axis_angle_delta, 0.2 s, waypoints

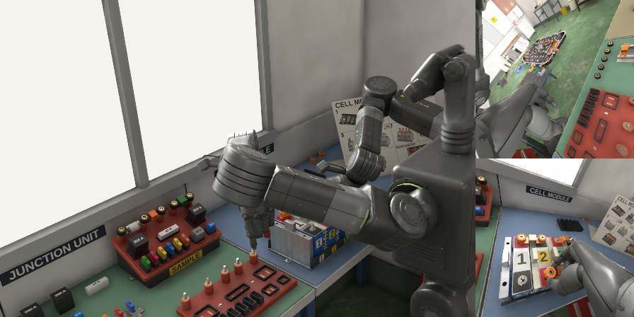R 337 27 981, 15 21 -97, 82 -57 0, 10, tips 13 28 124, 15 63 126, 7 45 63, -10 43 56, -22 42 51. L 328 332 1054, 0 0 -100, 83 -56 0, 20, tips 15 -22 124, 15 -71 126, 7 -43 74, -10 -40 66, -22 -39 59. Base. Camera -412 1020 1724, 68 -61 -41, -69 -72 -8

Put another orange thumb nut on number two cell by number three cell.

right position: 0.1 0.0 0.1; rotation: 0.02 0.90 0.43 0.1; gripper: 0.0; thumb: 0.6 1.3 -0.4; index: 0.2 -1.3 -0.4; middle: 0.0 0.0 0.1; ring: 0.0 -0.1 0.0; little: 0.0 0.0 0.0
left position: 0.0 0.0 0.0; rotation: -0.03 -1.00 -0.08 0.1; gripper: 2.0; thumb: 0.0 0.0 0.0; index: 0.0 0.0 0.0; middle: 0.0 0.0 0.0; ring: 0.0 0.0 0.0; little: 0.1 0.0 -0.1
base: 0.0 0.0 0.0
